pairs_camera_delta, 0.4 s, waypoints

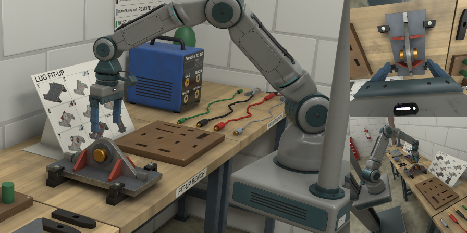R -203 20 1709, -7 96 28, -47 22 -86, 100. Base. Camera 1524, 6 -96 -29

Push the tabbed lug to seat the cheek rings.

done
